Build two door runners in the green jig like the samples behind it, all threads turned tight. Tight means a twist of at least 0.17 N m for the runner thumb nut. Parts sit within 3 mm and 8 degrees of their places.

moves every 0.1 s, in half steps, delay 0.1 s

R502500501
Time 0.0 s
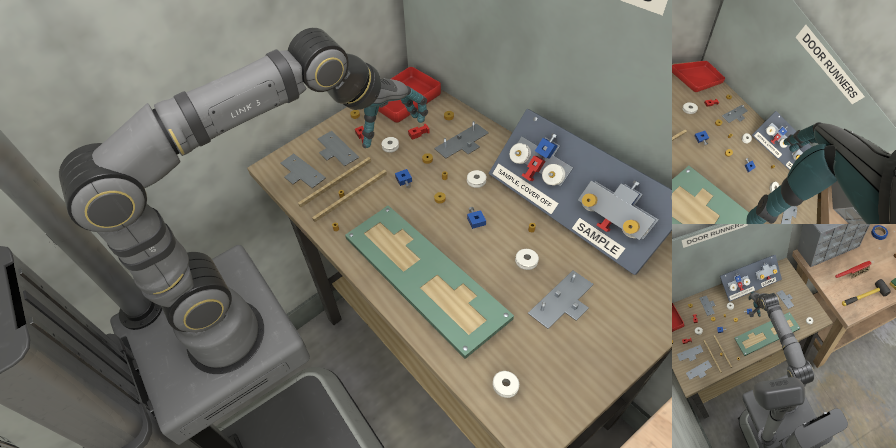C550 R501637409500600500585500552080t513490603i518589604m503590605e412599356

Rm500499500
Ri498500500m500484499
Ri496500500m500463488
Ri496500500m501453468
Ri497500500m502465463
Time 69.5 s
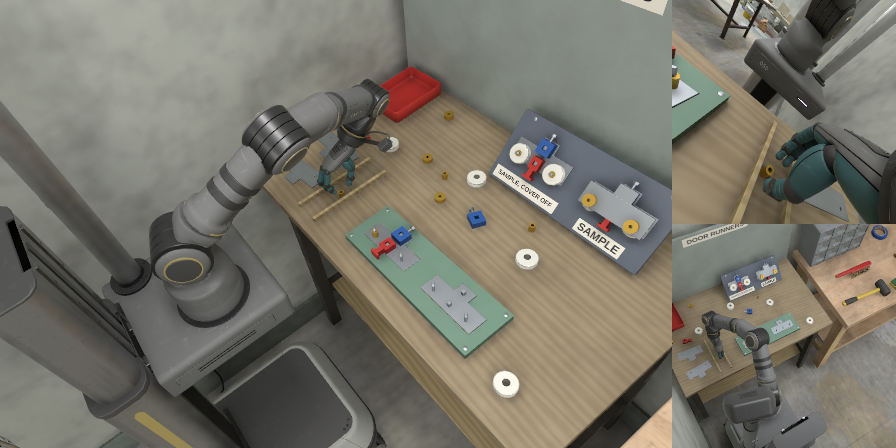C550 R467709449500600499410500457027t513520604i518559606m503559606e455629402

hold
R500498500
hold
hold
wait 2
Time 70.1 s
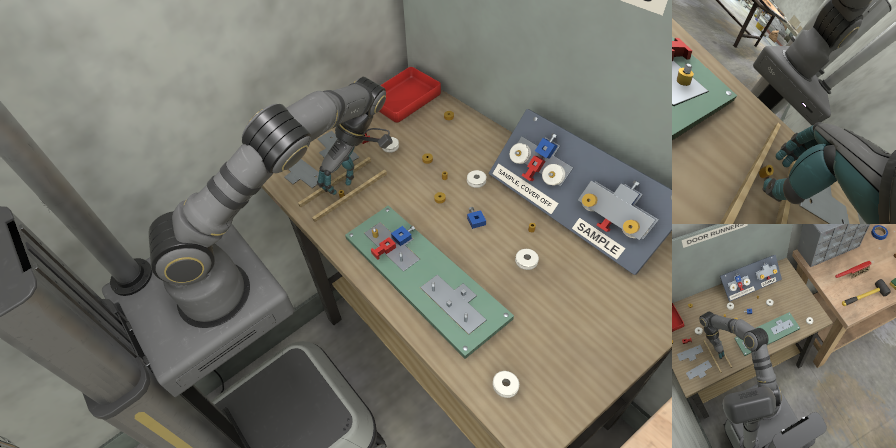C550 R467709449500600499412500452027t513520604i518559606m503559606e455629403

R501504498
R501510498
R501514498
R500514500
R500514500
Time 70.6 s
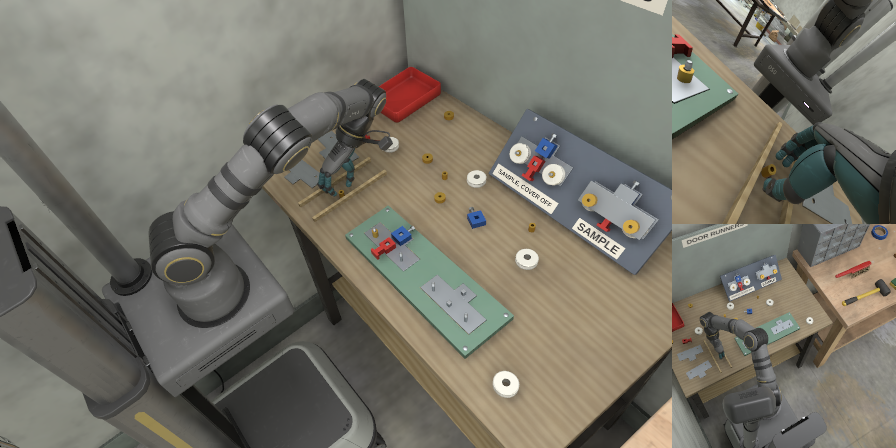C550 R467711449500600499412500452027t513520604i518559606m503559606e455629403

R500514500
R501514498
R501512498
R501508498
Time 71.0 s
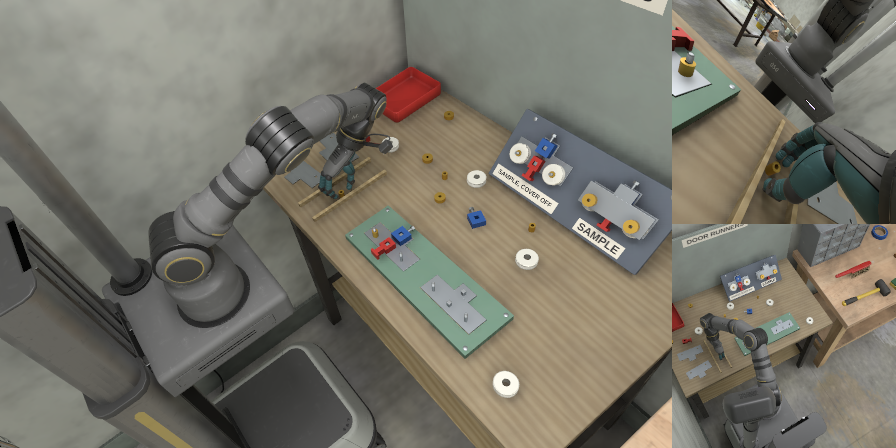C550 R467713449500600499412500452027t513520604i518559606m503559606e456630403

hold
hold
hold
Rt500503500i500496500m500496500
Rt500504500i500494500m500494500
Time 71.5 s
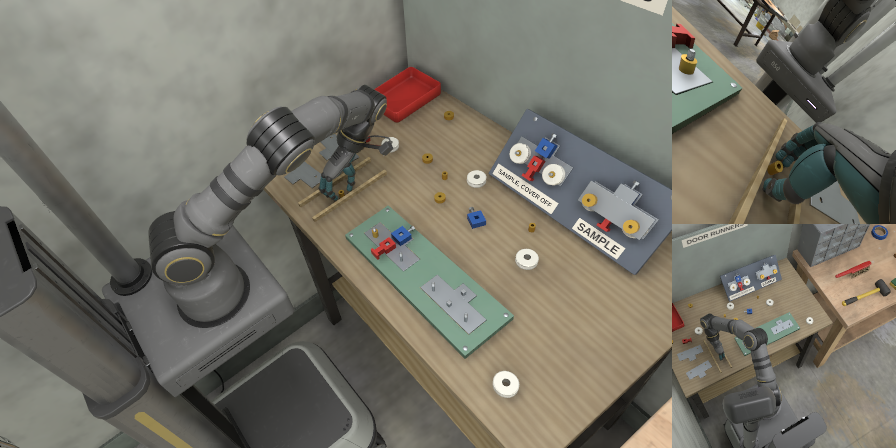C550 R467714449500600499412500452027t513520604i518559606m503559606e456631403

Rt500504500i500494500m500494500
Rt500504500i500494499m500494499
R500500500t500504500i500494499m500494499
Rt500504500i500495500m500495500
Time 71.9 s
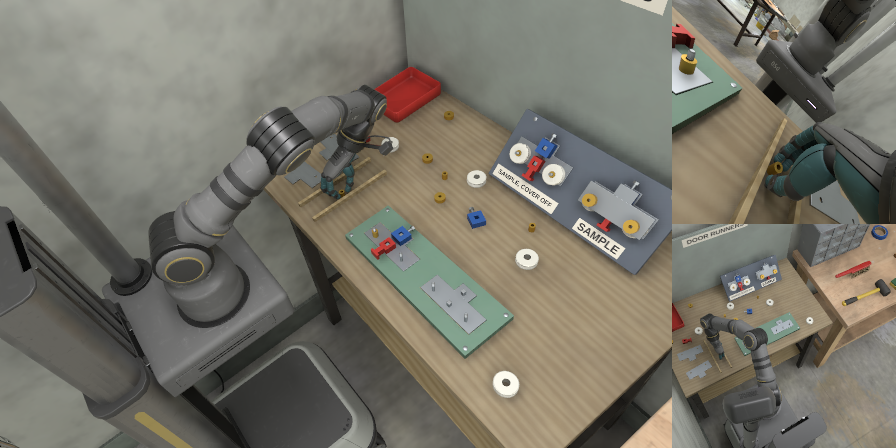C550 R467714449500600499412500452014t513524604i518551605m503552605e456631403

Rt500504500
Rt500501500i500501500m500501500
Rt500505498i500497498m500499499
Rt501507498i500495498
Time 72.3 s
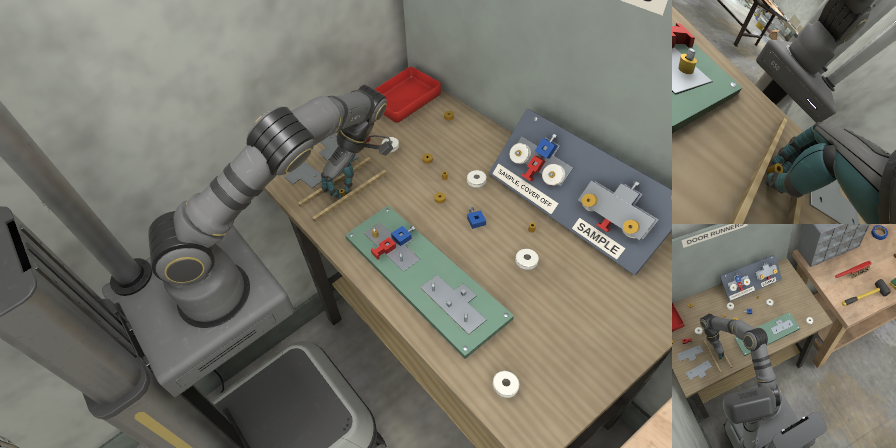C550 R467714449500600499412500452009t513527605i518550605m503549605e456631403

Rm500498499
Rt501506498i500494498m500498499
hold
Rt501506498i499493498m500498500
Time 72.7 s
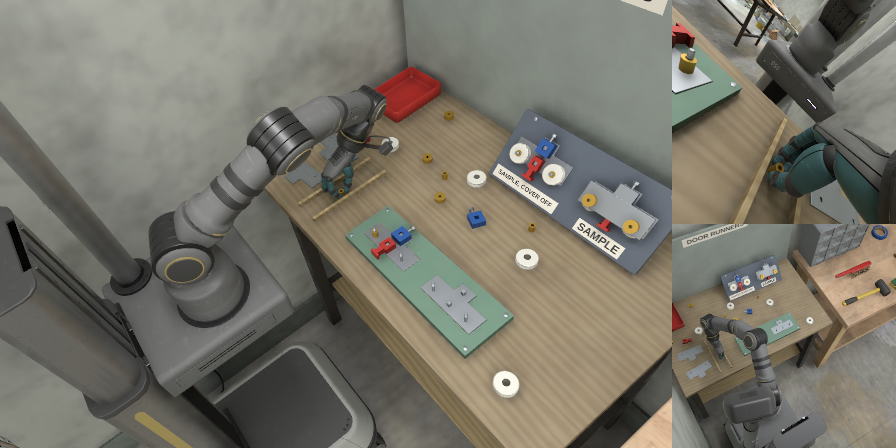C550 R467714449500600499412500452005t513529604i518548605m503547604e456631403

Rt501507498
Rt501508498
Rt501510497i499492497m500498499
Ri499491497
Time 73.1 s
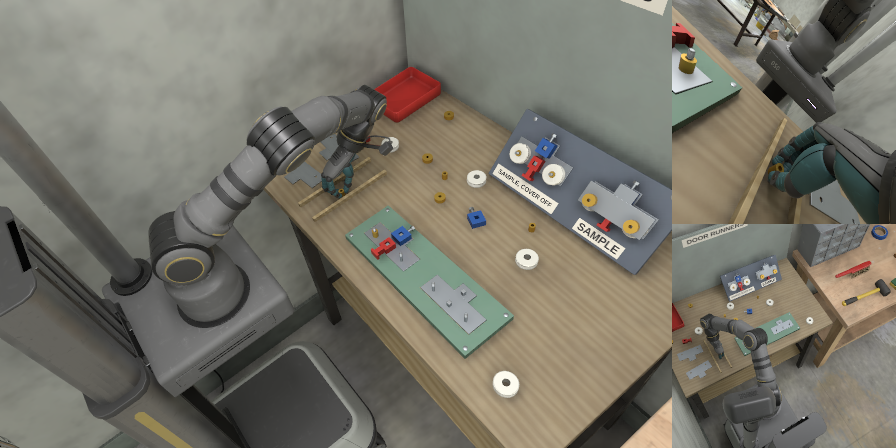C550 R467714449500600499412500452005t513529604i518548605m503546605e456631403

Rt502511497m500497499
hold
hold
hold
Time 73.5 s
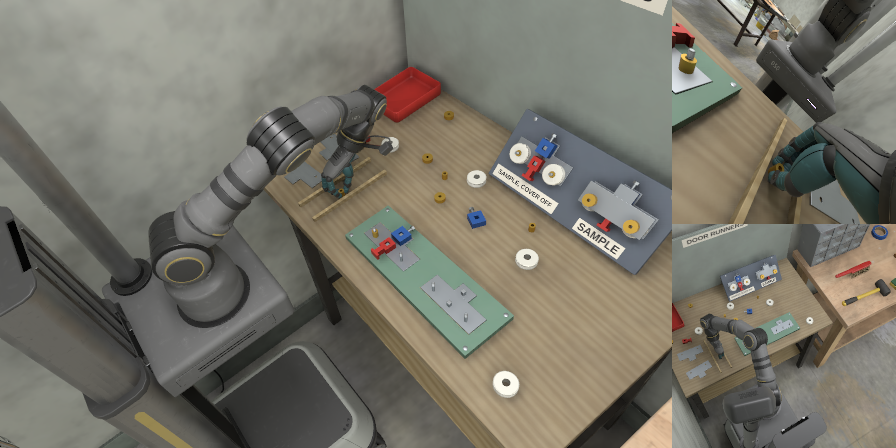C550 R467714449500600499412500452004t513530604i517548605m503545605e456631403

R503488499
R501472498
R500448500t502509497
R501430496
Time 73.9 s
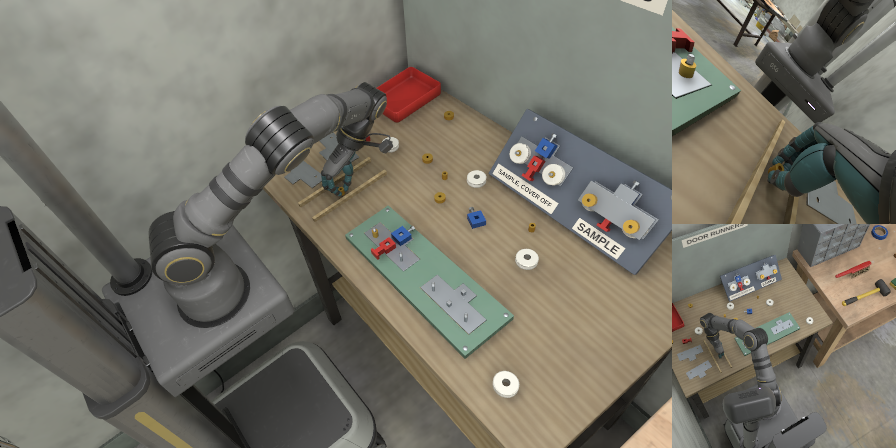C550 R467711449500600500412500452004t513530604i517548605m503545605e456630403

R509422486500510500500
R517428470500522500500t501508497i500492497
R533448444500544500500m501499499
R548470420499564502500
